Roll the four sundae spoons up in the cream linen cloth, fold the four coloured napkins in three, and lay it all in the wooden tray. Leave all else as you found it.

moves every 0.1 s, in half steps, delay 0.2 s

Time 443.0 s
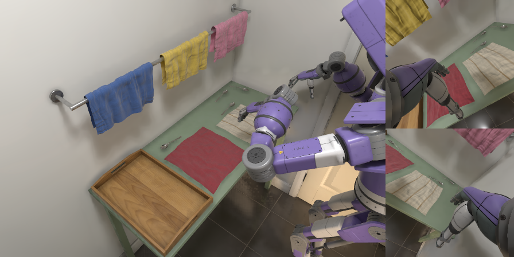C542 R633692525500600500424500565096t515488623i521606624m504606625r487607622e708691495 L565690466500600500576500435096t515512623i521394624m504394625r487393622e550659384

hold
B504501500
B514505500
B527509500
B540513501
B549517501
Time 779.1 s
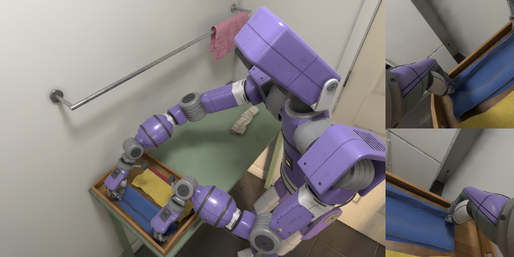C542 R421734405498600494425495434000t514542624i521550626m504550627r487548622e499662460 L467733366495600497576505565000t515458625i522448626m504451626r488452621e554698347

R497494495i500510499m500507499r500508500 L495492495i500491499r500492500
R497488495t500496500i500505500m500503499 L495486495t500504500i500498499m500494500
R497484495 L497484495r500499499
R492482493 L494482491m500500501
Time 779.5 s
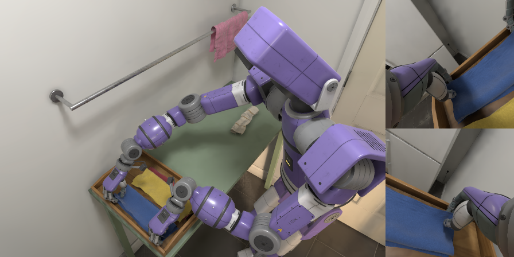C542 R420733404498600494425495434018t515530624i521561624m504564625r487561622e498662458 L466733364495600497576505565019t515470624i521435626m504437625r487436622e553697346

R490482490 L490482490m500501500
R491482488 L490484490
R492482492e492484493 L492484492
R497478497 L497476497
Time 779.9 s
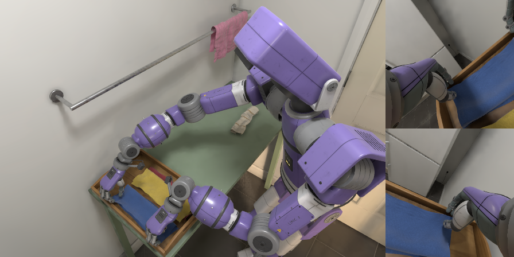C542 R418729402498600494425495434021t515529624i521565625m504565625r487564622e497660457 L464729363495600497576505565020t515471624i521436625m504435626r487435621e552696345

R503472503 L503470503
R511472514497500505500 L511472514495500505500
R517472523490502510500 L519474522490500510500
R530472534486502513500 L530472536488500513500
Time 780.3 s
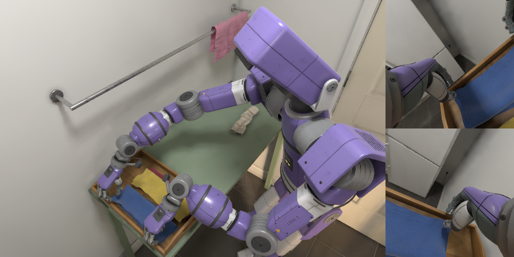C542 R417725401498600494425495434021t515529624i521565625m504565625r487564622e496657458 L464724362495600497576505565020t515471624i521436625m504436625r487435621e550695345

R541466546487500515500 L539466547487500515500
R543472548488500513500 L541472546488498513500
R538480541488500511500 L538480541490500510500e513508512
R524490524 L522490526493500508500
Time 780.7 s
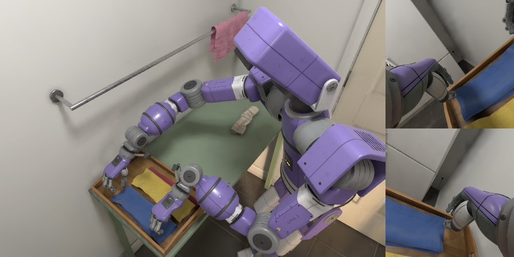C542 R423718408488598487425482436021t515529624i521565625m504565625r487564622e501655477 L470717369486598489575518564020t515471624i521436625m504436625r487435621e554698348

hold
R500500498
hold
Rt500497500i500503500m500503500r500504500 Lt500503500i500497500m500497500r500497500
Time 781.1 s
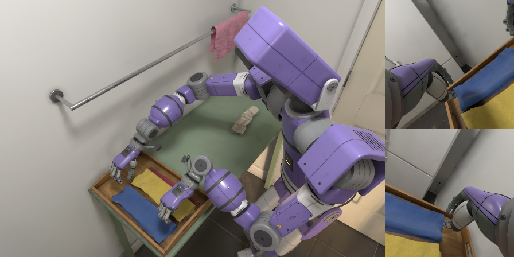C542 R428715414483597481426475437021t515529624i521565625m504565625r487564622e506655487 L475715374480597484573526564020t515471624i521436625m504436625r487435621e555699349

R502498502498500502500t500491500i500509500m500509500r500509500 L502498500498500502500t500508500i500491500m500491500r500492500
R506496501495502507500 L502494498495502505500t500508500r500492500
R512492499492504512500 L501490496492504510500
R516486499489506517500 L500484492489506517500
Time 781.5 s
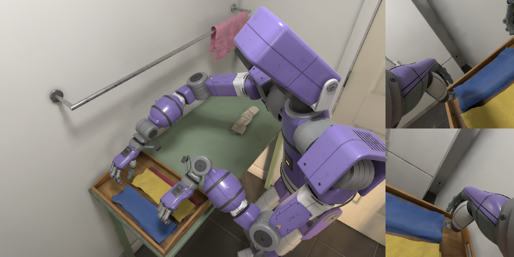C542 R428714414483597481426475437028t515526624i521568625m504568625r487569622e506655487 L474715374480597484573526563027t515474625i521432625m504432625r487431622e556699349

R522480497486506521500 L500480490486506521500
R526476496483508526500 L499478488483506524500
R528476496482508529500 L499476488481508527500
R526478496482510529500 L499476486482508529500
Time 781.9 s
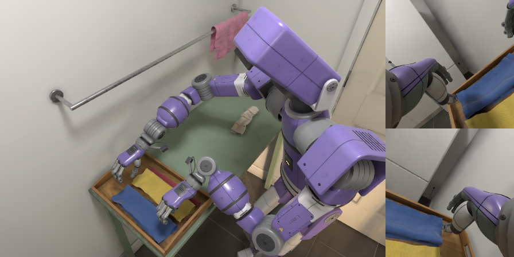C542 R431711413471592475428461442038t515520624i521573625m504573625r487573622e512660492 L474711372468592477571539558037t515479624i521427625m504427625r487426622e557700345

R524476497482510529500 L499476486482508529500
R526478496484510528500 L499478486481508527500e506496462
R526478496484510528500 L499478488481508527500e504492462
R524478497482510529500 L499478486481508527500
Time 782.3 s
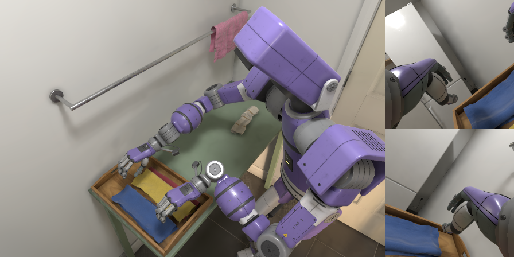C542 R436705412451580466435440454038t515520624i521574625m504574625r487573622e526675494 L473705369448579468564561547038t515479624i521427625m504427625r487426622e560700339

R526478498482510531500 L499476486482508529500
R526482498482510531500 L499478486481508527500
R526480496482510529500 L497478486481508527500
R525480494484510528500 L497480486481508527500
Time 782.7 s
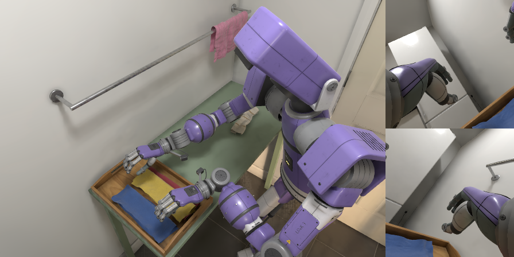C542 R441699411433562460447422467038t515520624i521574625m504574625r487573622e543692486 L472700366432562461552578534038t515479624i521427625m504427625r487426622e562698331

R521484495487508523500 L499482486485508524500
R518488496488506519500 L497484488488506519500
R512490497491504514500 L498490492491504514500
R506494499494504510500 L499494496493502508500
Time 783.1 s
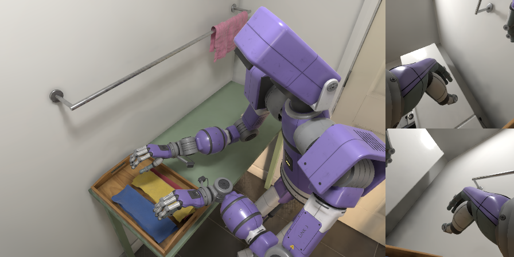C542 R446694410419543459462410480038t515520624i521574625m504574625r487573622e559704469 L471694363419542459537591520038t515479624i521427625m504427625r487426622e563697325

hold
L500498500500500502500
R500500500 L500500500
hold
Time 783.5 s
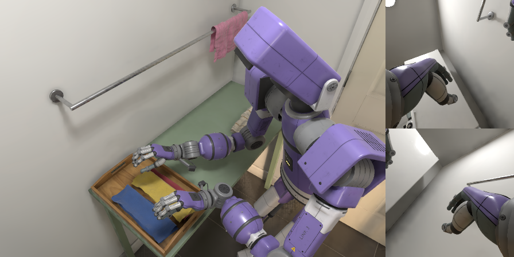C542 R448692410415534459469406485038t515520624i521574625m504574625r487573622e563706461 L471692362416535459531594515038t515479624i521427625m504427625r487426622e563696323

B500500499
B498498493
B495495481
B492492466
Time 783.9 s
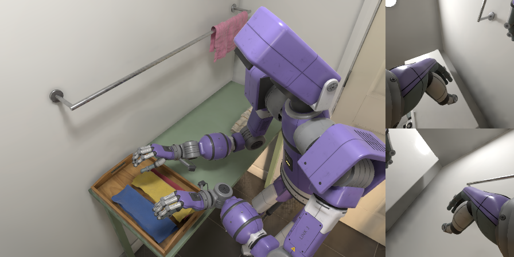C542 R448692410415535460469406485038t515520624i521574625m504574625r487573622e563706461 L471692362415534459531594515038t515479624i521427625m504427625r487426622e563696323

B488489453
B486487443
B484485436
B482484430
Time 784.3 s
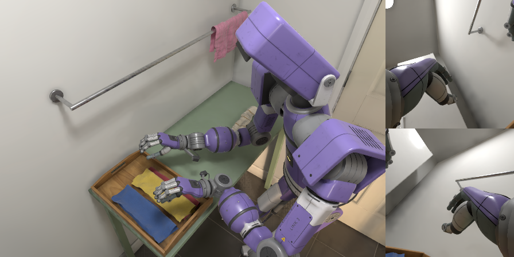C542 R452692431411535469467406489038t515520624i521574625m504574625r487573622e571706467 L470692380411534469532594511038t515479624i521427625m504427625r487426622e558696330

B481483426
B481483424
B481483427
B483484433
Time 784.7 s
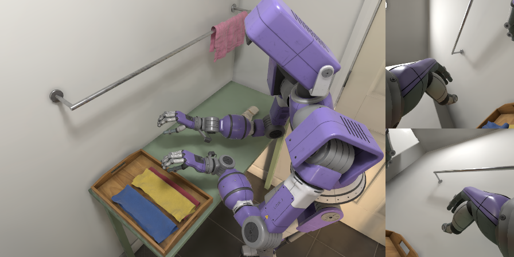C542 R468692468407535489466406496038t515520624i521574625m504574625r487573622e591706478 L474692415407534488534594504038t515479624i521427625m504427625r487426622e550696346

B485486442
B488489452
B491492464
B495495478
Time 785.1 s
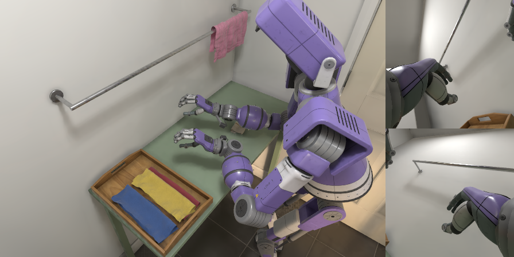C542 R489692499406535507465406503038t515520624i521574625m504574625r487573622e612706485 L485692445406534507534594498038t515479624i521427625m504427625r487426622e545696364

B498498490
B500497491
B500493482
B499488467
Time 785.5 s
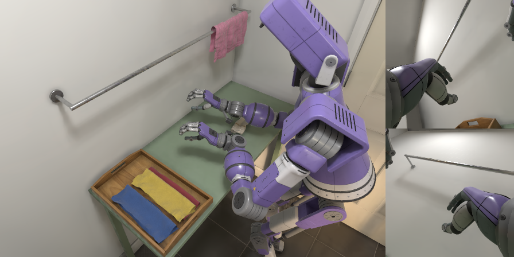C542 R496692507407535513466406505038t515520624i521574625m504574625r487573622e621706486 L489692454407534512534594496038t515479624i521427625m504427625r487426622e544696371

B499483454
B498479443
B498477435
B497475429
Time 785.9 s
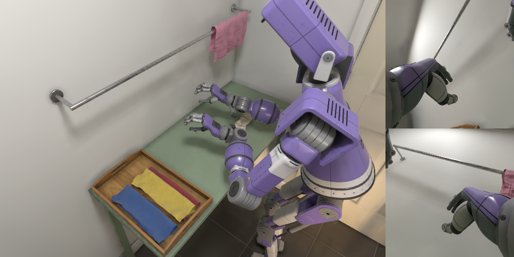C542 R509692524409535523466406508038t515520624i521574625m504574625r487573622e628706489 L496692472409534523533594492038t515479624i521427625m504427625r487426622e542696381

B497474426
B497473425
B498475430
B498477435
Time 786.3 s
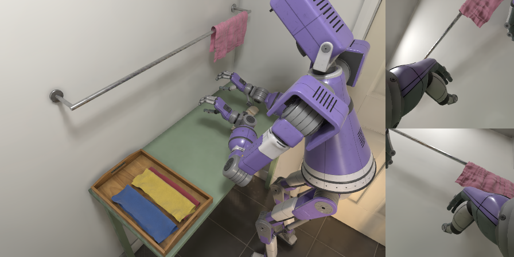C542 R538692554416535542469406515038t515520624i521574625m504574625r487573622e647706493 L515692506416534542531594485038t515479624i521427625m504427625r487426622e540696406

B498480443
B498483452
B499488464
B499493478
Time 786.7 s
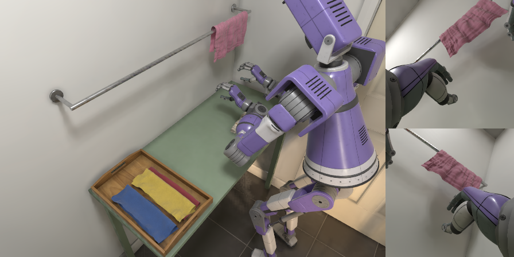C542 R569692574425535557472406521038t515520624i521574625m504574625r487573622e665706494 L537692531425534557527594480038t515479624i521427625m504427625r487426622e543696430

hold
hold
hold
hold
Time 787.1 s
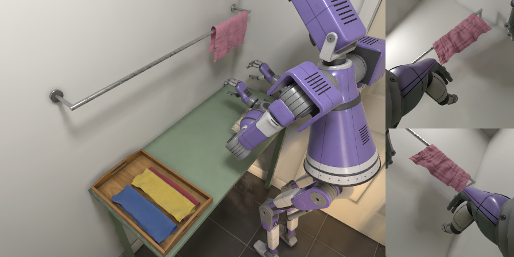C542 R579692578429535561474406522038t515520624i521574625m504574625r487573622e672706493 L544692538428534561526594478038t515479624i521427625m504427625r487426622e545696438

hold
hold
hold
R498498500502500502500 L498498500502500502500
R498494502505500505500 L498494502505500505500
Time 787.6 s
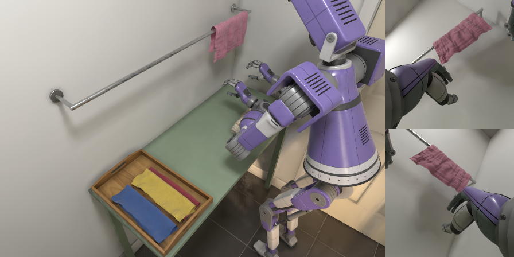C542 R578692578429535561474406522038t515520624i521574625m504574625r487573622e672706493 L544692537428534561526594478038t515479624i521427625m504427625r487426622e545696438

R497488505508500510500 L497488505508500510500
R493482506514500515500 L493484508514500515500
R492478508517500521500 L492478510517500521500
R490474510520500524500 L490476510520502524500
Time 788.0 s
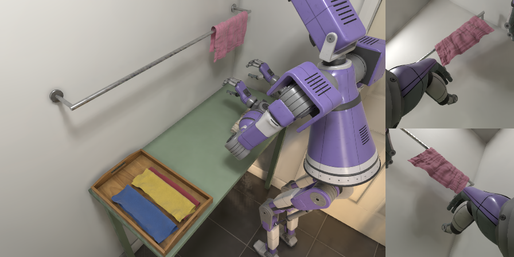C542 R578690579427528562479404518038t515520624i521574625m504574625r487573622e669707492 L543690538427527562521596483038t515479624i521427625m504427625r487426622e545695438

R490472510522500526500 L490474510522502526500
R488472511522500526500 L488474511522500526500
R488472511522500526500 L488472513522500526500
R488472511520502526500e459492529 L488472513520500526500
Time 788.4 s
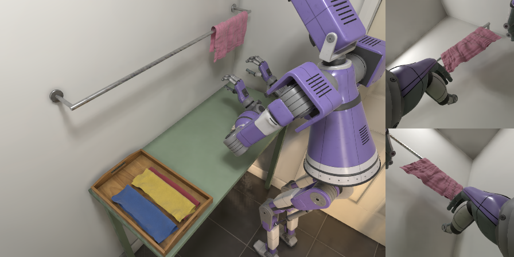C542 R575684581424504565497400502038t515520624i521574625m504574625r487573622e657707491 L541684540424504565503600498038t515479624i521427625m504427625r487426622e544694442

R490472510520502526500e470488539 L488474513520500524500
R490474512522500524500e469486546 L488474513522500524500
R488472513522500524500e464482549 L488472513522500524500
R486472513522500524500e462478553 L486474513520500524500
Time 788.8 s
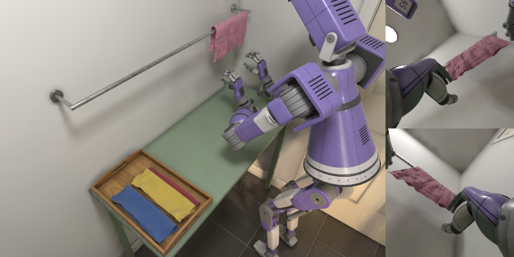C542 R573676583426479564516402486038t515520624i521574625m504574625r487573622e648705497 L538677543426479564484598514038t515479624i521427625m504427625r487426622e543691448

R486470511522500526500e461470558 L486472513522500526500
R488474513520500524500 L486474513522502524500
R490476510517500521500 L488476513517500521500
R490478508514500517500 L490480510514500517500
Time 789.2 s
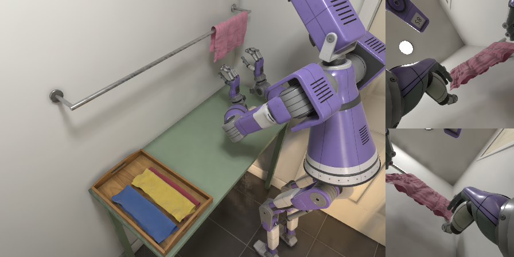C542 R571670586432455559534410471038t515520624i521574625m504574625r487573622e640700509 L536670546432455558466589529038t515479624i521427625m504427625r487426622e543688456

R493484506511500512500 L493486506511500512500
R495490503508500507500 L497492503506500509500
R498496500503500503500 L500496502503500503500
hold
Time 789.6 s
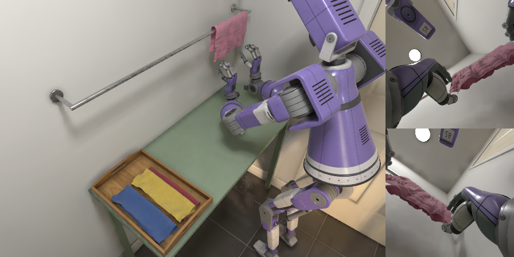C542 R569665587438442554543418462038t515520624i521574625m504574625r487573622e632693517 L534666547438442553456582538038t515479624i521427625m504427625r487426622e544684463

hold
hold
R497498505 L495500503
R492496508502500502500 L491498506502500502500
R488492511503500503500 L488492513503500503500
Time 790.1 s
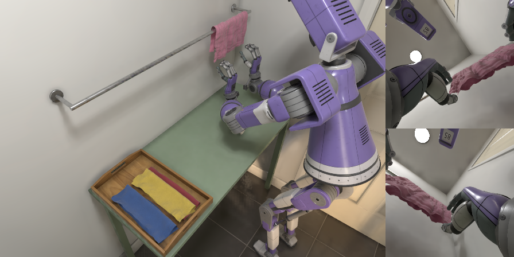C542 R569665587439441553544419462038t515520624i521574625m504574625r487573622e631692519 L534665548439441553456581539038t515479624i521427625m504427625r487426622e545684464

R485490514503500505500 L485488516503500505500
R485486514505500505500 L485486514505500505500
R488482511505500505500 L486484511505500503500
R493482508 L492482508503500503500
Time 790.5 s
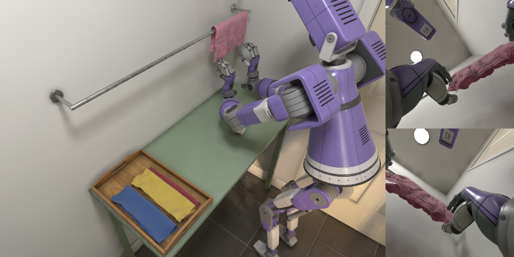C542 R567663589440439552546421460038t515520624i521574625m504574625r487573622e627687523 L532664550440439552454579540038t515479624i521427625m504427625r487426622e546682468

R497480505502500502500 L497480503
R498478500 L498478502
R498478500 L498478500
R500484500 L500482500
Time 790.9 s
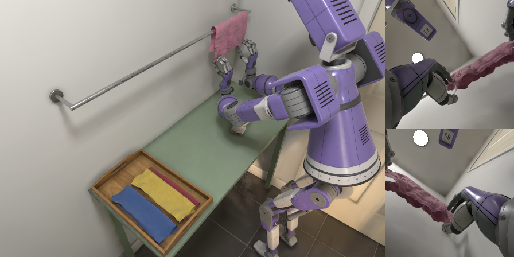C542 R565659591442436550548423458038t515520624i521574625m504574625r487573622e624682527 L530660551442436550452577542038t515479624i521427625m504427625r487426622e546679470

R500488500 L500488500
hold
R500498500 L500498500
hold
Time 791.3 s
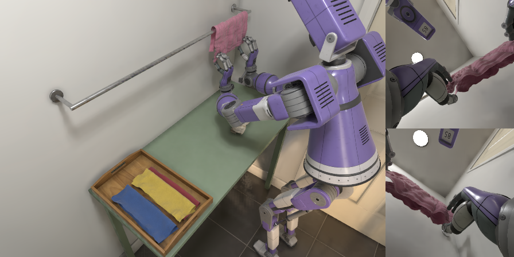C542 R565655591442436550548423458038t515520624i521574625m504574625r487573622e625684526 L530656552442436550452577542038t515479624i521427625m504427625r487426622e543678469

hold
hold
hold
Rt500501500m500499500r500498500 Lt500498500m500501500r500501500
